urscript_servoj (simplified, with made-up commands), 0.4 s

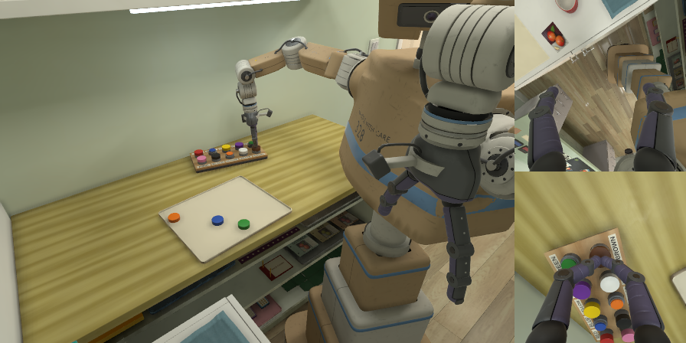R joints 107 74 -128 75 -76 11 10, 280 -600 65, -11 2 -99, 18 98 0, 0, tips 0 -6 147, 0 8 147. L joints 11 147 22 131 -58 59 -113, 225 341 370, 0 0 -100, 0 -100 0, 126, tips 0 75 146, 0 -74 147. Torso joints 547. Base. Camera 465 595 661, -13 -84 -52, -98 17 -3
right: servoj([1.8699, 1.2972, -2.2280, 1.3060, -1.3287, 0.1913, 0.1789])
right: rq_move(255)
right: set_thumb([0.000, -0.006, 0.147])
right: set_index([0.000, 0.008, 0.147])
left: servoj([0.1906, 2.5571, 0.3916, 2.2948, -1.0203, 1.0373, -1.9779])
left: rq_move(0)
left: set_thumb([0.000, 0.075, 0.146])
left: set_index([0.000, -0.074, 0.147])
set_torso([0.547])
set_base([0.000, 0.000, 0.0000])

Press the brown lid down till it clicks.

right: servoj([1.8246, 1.2943, -2.2290, 1.3018, -1.2751, 0.1926, 0.1868])
right: set_thumb([0.000, 0.004, 0.141])
right: set_index([0.000, -0.007, 0.139])
left: servoj([0.1863, 2.5594, 0.3936, 2.2919, -1.0187, 1.0373, -1.9765])
set_base([0.000, 0.000, 0.0001])
